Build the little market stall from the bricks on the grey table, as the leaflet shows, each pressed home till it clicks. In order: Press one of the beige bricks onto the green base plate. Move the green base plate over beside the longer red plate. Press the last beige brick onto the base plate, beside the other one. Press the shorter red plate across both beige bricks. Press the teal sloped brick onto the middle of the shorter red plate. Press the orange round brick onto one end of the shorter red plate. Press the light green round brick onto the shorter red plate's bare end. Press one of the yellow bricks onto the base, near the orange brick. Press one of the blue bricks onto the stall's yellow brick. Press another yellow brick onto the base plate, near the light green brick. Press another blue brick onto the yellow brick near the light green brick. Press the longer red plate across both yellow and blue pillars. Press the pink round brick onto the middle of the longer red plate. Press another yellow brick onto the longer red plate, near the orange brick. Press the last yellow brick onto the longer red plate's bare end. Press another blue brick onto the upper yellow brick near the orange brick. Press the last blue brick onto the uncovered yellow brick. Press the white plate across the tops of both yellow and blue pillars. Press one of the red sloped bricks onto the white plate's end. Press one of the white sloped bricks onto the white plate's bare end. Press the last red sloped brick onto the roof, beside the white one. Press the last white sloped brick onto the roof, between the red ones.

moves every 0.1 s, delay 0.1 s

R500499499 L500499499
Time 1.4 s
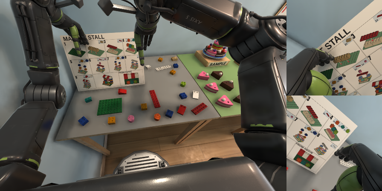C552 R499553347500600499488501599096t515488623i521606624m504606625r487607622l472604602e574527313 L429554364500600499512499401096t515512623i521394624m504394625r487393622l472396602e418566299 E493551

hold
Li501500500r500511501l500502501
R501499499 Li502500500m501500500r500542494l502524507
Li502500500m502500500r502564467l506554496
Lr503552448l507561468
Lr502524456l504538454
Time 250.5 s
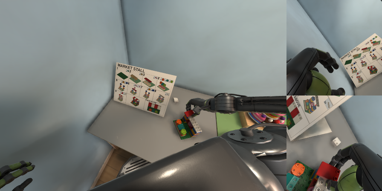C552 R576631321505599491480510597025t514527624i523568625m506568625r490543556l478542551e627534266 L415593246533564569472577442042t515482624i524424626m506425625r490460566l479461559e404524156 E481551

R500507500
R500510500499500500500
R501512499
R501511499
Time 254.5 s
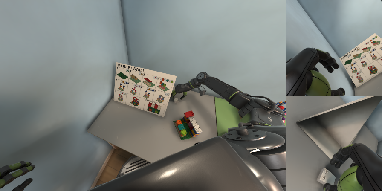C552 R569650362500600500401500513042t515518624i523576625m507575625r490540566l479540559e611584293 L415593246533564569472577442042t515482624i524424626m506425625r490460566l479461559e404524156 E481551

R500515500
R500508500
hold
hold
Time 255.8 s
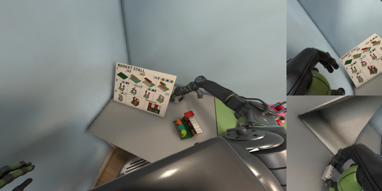C552 R569655362500600500401500514025t516528623i523569625m506568625r490540563l479540557e611585293 L415593246533564569472577442042t515482624i524424626m506425625r490460566l479461559e404524156 E481551

R501463498l501501498
R501454495500499500500r500500497l501501498
R502455488500495500500l500500498
R503460481500489500500r500500497l500500498
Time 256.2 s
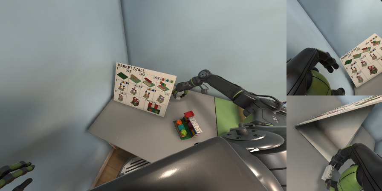C552 R570638360500600501401500512025t516528624i524568625m507568625r491540560l479540554e616576291 L415593246533564569472577442042t515482624i524424626m506425625r490460566l479461559e404524156 E481551

R504471476500480500500
R504480475500473500500r500501498l500501498e504488499
R505486471499470500500
R506488468499469500500
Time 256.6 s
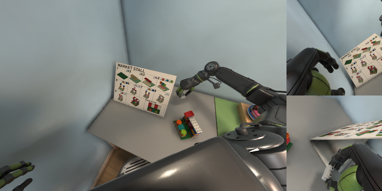C552 R571626350500600501402501480025t516528624i524568625m507568625r491540557l479541552e619569289 L415593246533564569472577442042t515482624i524424626m506425625r490460566l479461559e404524156 E481551

R506491465499469500500r499501499l500501499
R506493464500469500500
R506495463500470500500
R506496464499470500500r500502499
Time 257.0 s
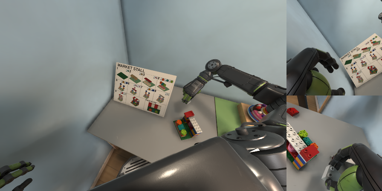C552 R574622335500600501421501438025t516528624i524568625m507568625r490541556l478542551e622563286 L415593246533564569472577442042t515482624i524424626m506425625r490460566l479461559e404524156 E481551

R506498464499469500500
R506499464499469500500
R507499464499470499500
R506500464500470500500
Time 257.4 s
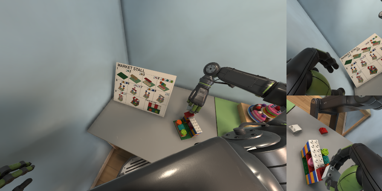C552 R577621318500600500457500410025t516528624i524568625m507568625r490543556l478542551e624557283 L415593246533564569472577442042t515482624i524424626m506425625r490460566l479461559e404524156 E481551

R506501464500470500500
R506502465499470500500
R505503469499472500500
R504507475500476500500
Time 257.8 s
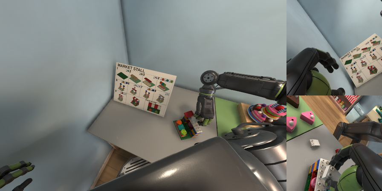C552 R579622303499600500502500400025t516528624i524568625m507568625r490543556l478542551e625549281 L415593246533564569472577442042t515482624i524424626m506425625r490460566l479461559e404524156 E481551

R502512485500486500500
R501516493
R500511498
hold
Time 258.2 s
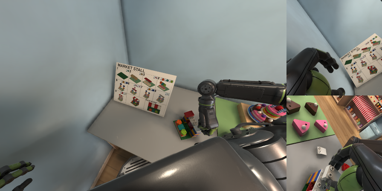C552 R581627297499600500520500402025t516528624i524568625m507568625r490543556l478542551e625550281 L415593246533564569472577442042t515482624i524424626m506425625r490460566l479461559e404524156 E481551

hold
hold
R499503502499499499500
R498505503499498499500
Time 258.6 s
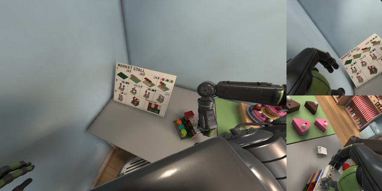C552 R581628297500600499520499402025t516528624i524568625m507568625r490543556l478542551e625551281 L415593246533564569472577442042t515482624i524424626m506425625r490460566l479461559e404524156 E481551

R499504503499499499500
hold
Rt504535485
R499499500
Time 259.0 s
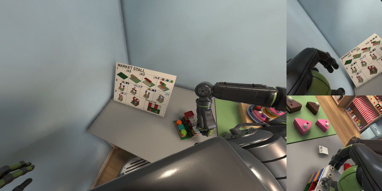C552 R580629297501600499521498402025t516528624i524568625m507568625r490543556l478542551e625554282 L415593246533564569472577442042t515482624i524424626m506425625r490460566l479461559e404524156 E481551

hold
hold
R500500501500499500500
hold
R499502500
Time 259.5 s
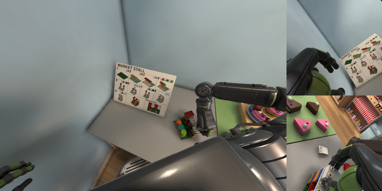C552 R580629297501600499522499402025t516528624i524568625m507568625r490543556l478542551e625554282 L415593246533564569472577442042t515482624i524424626m506425625r490460566l479461559e404524156 E481551

R499504500
R499506501
R500509501
R500511501
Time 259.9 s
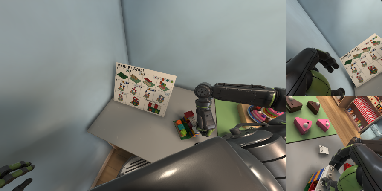C552 R580630297501600499522498402025t516528624i524568625m507568624r490543556l478542551e625555282 L415593246533564569472577442042t515482624i524424626m506425625r490460566l479461559e404524156 E481551

R500510501
R500510501
R500509501
R500505501
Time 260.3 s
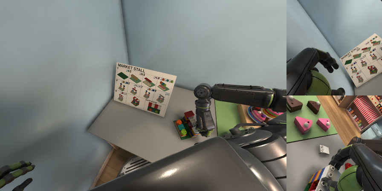C551 R581632297501600499522499402025t516527624i524568624m507567624r490543556l478542551e625556283 L415593247533564569472577442042t515482624i524424626m506425625r490460566l479461559e404524157 E481551

R500501501
R500501501
hold
hold
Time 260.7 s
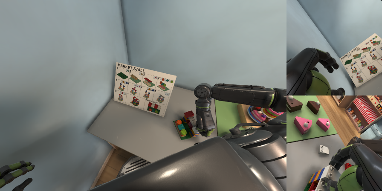C552 R580631297501600499522499402025t516527624i524568624m507568624r490543556l478542551e625555282 L415593246533564569472577442042t515482624i524424626m506425625r490460566l479461559e404524156 E481551

R500500501t502527490i498487496m498486495
Rt501510498i499495499m499495499
R500499501t500499500i500501500m500501500
R499497501t500497500i500503500m501503500
R499488501t500496500i500505500m501505500
R500478501t500492500i500508500m500508500r500498504l500498504
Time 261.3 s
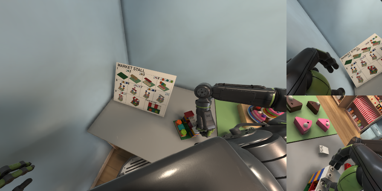C552 R580630297501600499522498402031t516524624i524570625m507570625r490543556l478542551e625555282 L415593246533564569472577442042t515482624i524424626m506425625r490460566l479461559e404524156 E481551

R500472501t500493500i500505500m499504500l500499503
R500471501t500496500i500501500r500498507l501498506
R500482500l500499503
R500494501i500499501m500500501r500500504l500500503
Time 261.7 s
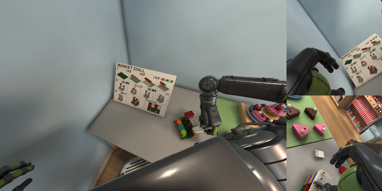C552 R580618297501600499522499402042t515518624i524575625m507575625r490540562l479540556e625547280 L415593246533564569472577442042t515482624i524424626m506425625r490460566l479461559e404524156 E481551

Rr500500502l500500502
Rr500500502
Rr500500502
Rl500500501
Ri500502500m500499499
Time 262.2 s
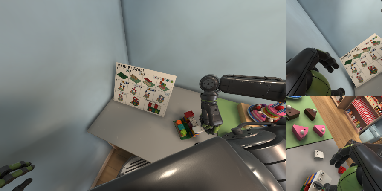C552 R580618297501600499522499402042t515518624i524575626m507575626r490541566l478540558e625547280 L415593246533564569472577442042t515482624i524424626m506425625r490460566l479461559e404524156 E481551

Rt499493502i498509502m499490495
Rt499483502i495520501m498477480
Rt500475500i493524499m499471461
Rt500477497i494521496m501480456l501499501
Ri496511497m501492472
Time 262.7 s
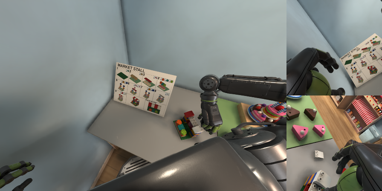C552 R580618297501600499522499402060t515497626i518598626m505547595r490541566l478540559e625547280 L415593246533564569472577442042t515482624i524424626m506425625r490460566l479461559e404524156 E481551

Rt500494498
Rm500500496
hold
hold
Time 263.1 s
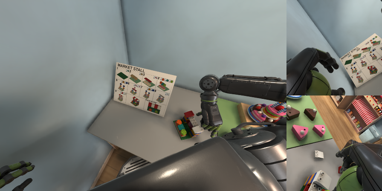C552 R580618297501600499522499402071t515488623i516605624m506544575r490541566l479539560e625547280 L415593246533564569472577442042t515482624i524424626m506425625r490460566l479461559e404524156 E481551

hold
R498500499500502500500t500502501i499499500
R493504492500509500500t500515501i499489501
R487510483500518500500t500517499
